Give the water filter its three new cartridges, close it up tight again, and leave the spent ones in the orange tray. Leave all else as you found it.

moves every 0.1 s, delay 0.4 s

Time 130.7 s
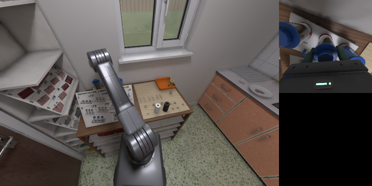C546 R418658440500600500567500574071e450556363

R502498499499447500500
R502498499499446500500
R502498499500446500500
R502498499500448500500
R502498499500457500500
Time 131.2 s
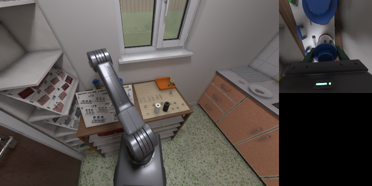C546 R418657440500600500473500596071e450556363

R501498499500468500500
R501496499500482499500
R501494499
hold
R501497499
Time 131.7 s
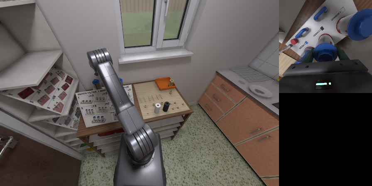C546 R418657440499600500407499537071e450556363

hold
hold
R501488499500508500500
R501478499500516500500
R501468499500519500500
R501463499500520500500
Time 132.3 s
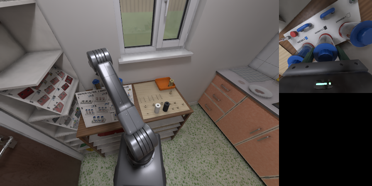C546 R418656440501600500404501528071e450556363

R501459499500520500500
R501460499500519500500
R501467499500519500500
R501477499500518500500
R501488499500511500500
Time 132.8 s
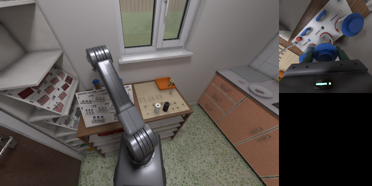C546 R418642440500600500417500556071e452549360

R501495499
hold
hold
R510492498500501500500
R520485497500503500500
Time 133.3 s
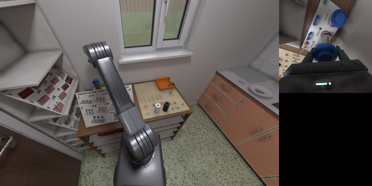C546 R418629440501600500436501577071e454546358

R532480495501505501500
R541481494500506500500
R549488494500507500500
R552496495500507500500
R553498495500506500500
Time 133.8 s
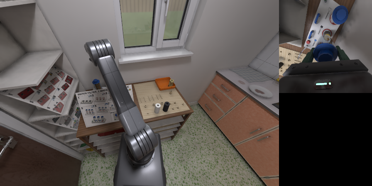C546 R425625439500600500439500579071e459541355

R553498497500506500500
R552501498500507500500
R550505499500507499500
R546516500500506499500
R541526502500506500500
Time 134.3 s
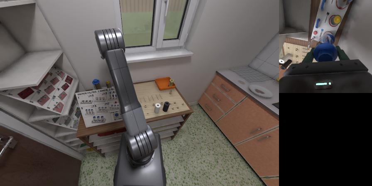C546 R453622437500600500449500586071e473531352

R539533503500507500500
R539534503500507500500
R540534503500506500500
R539534504500506500500
R539534504500507499500
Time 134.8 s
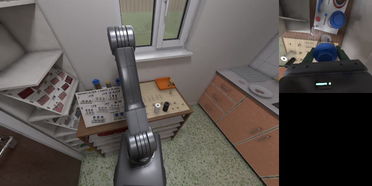C546 R477633439500600500461500592071e483532356

R536535504501507499500
R526537503501505500500
R515538501500504500500
R506531500
R501522499
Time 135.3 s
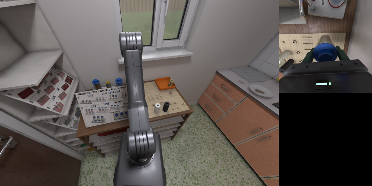C546 R496650441500600499472501596071e489538364

R500514499
R500510499
hold
hold
R500500499
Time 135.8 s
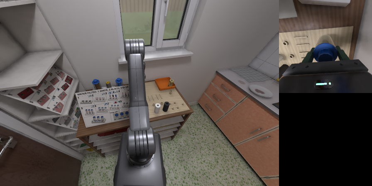C546 R502668442500600499476501597071e492548373

hold
R500501499500500500517
hold
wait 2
R500492499
R500482499
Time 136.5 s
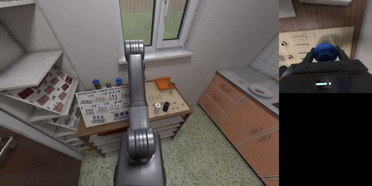C546 R502670442500600500476500597085e492549374

R500469499
R500457499
R496452498500500500478
R489454497
R477464496
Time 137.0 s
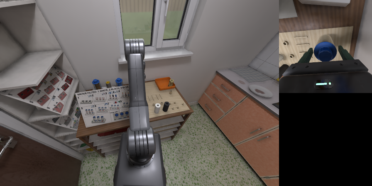C546 R502665442500600499476501597088e492547372

R465477494
R456488493
R451495492
R449498493
R448499494
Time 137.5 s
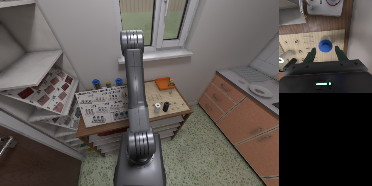C546 R492642441500600500476500597066e489535361

R448499496
R448499497
R448499499
R448499500
R449499502
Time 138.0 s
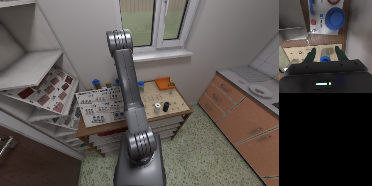C546 R467641438501600499476501597066e478535359

R449499503
R451502504
R454508503
R463513503
R475515502
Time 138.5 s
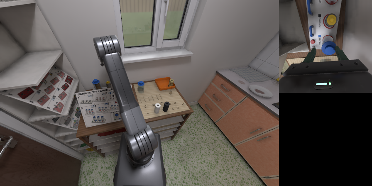C546 R438641438501600500476501597066e464540358

R487511501
R496504499
hold
R501499499
hold
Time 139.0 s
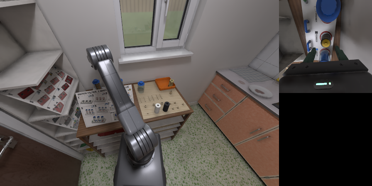C546 R418647440501600499476501597066e452551361

R501505499
R501516499
R501528499
R501536499
R501535499
